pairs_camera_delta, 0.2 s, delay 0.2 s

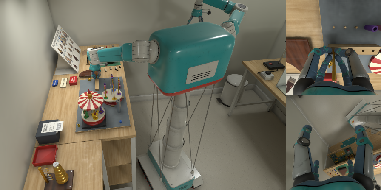R 404 -545 1615, -2 76 65, -91 26 -33, 126, tips 0 -73 123, 72 0 123, 0 72 123, -72 0 123. L -364 -143 1630, -2 76 65, 82 38 -43, 14, tips 0 13 124, 15 0 123, 0 -15 123, -15 0 123. Base. Camera 1010, 2 -76 -65

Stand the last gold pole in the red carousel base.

R: position x=+0 y=+0 z=+0 middle middle_x=+0 middle_y=+0 middle_z=+0 ring ring_x=+0 ring_y=+0 ring_z=+0 | L: position x=+1 y=+0 z=+0 grip=-14 thumb thumb_x=+0 thumb_y=-9 thumb_z=+0 index index_x=-9 index_y=+0 index_z=+0 middle middle_x=+0 middle_y=+7 middle_z=+0 ring ring_x=+9 ring_y=+0 ring_z=+0 | base forward=+0 left=+0 turn_left=+0.0
